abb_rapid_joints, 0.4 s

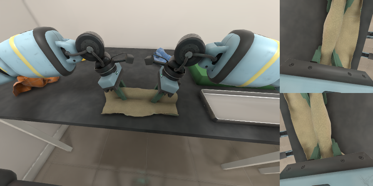R joints 135 28 -88 101 -77 76 -17, 521 -27 21, 0 34 -94, 100 0 0, 30. L joints 135 40 -88 106 -75 76 -24, 522 101 22, 0 -35 -94, -100 0 0, 29. Torso joints 217. Base. Head 6 46. Camera 252 8 315, 69 7 -72, 10 -100 0
T_ROB_R: MoveAbsJ [134.9,27.9,-87.5,100.8,-77.4,75.6,-17.5], vmax, fine, tool0;
T_ROB_R: g_MoveTo 30.4;
T_ROB_L: MoveAbsJ [135.1,39.8,-87.7,105.8,-75.1,76.2,-24.0], vmax, fine, tool0;
T_ROB_L: g_MoveTo 29.0;
Set_torso [217.0];
Set_base [0.0,0.0,0.0];
Set_head [5.7,45.9];

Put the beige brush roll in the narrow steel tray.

T_ROB_R: MoveAbsJ [137.2,27.9,-85.9,100.9,-75.3,77.7,-16.7], vmax, fine, tool0;
T_ROB_R: g_MoveTo 25.0;
T_ROB_L: MoveAbsJ [138.7,39.9,-87.9,106.1,-72.2,77.2,-23.3], vmax, fine, tool0;
T_ROB_L: g_MoveTo 23.8;
Set_torso [216.1];
Set_base [0.3,0.0,0.0];
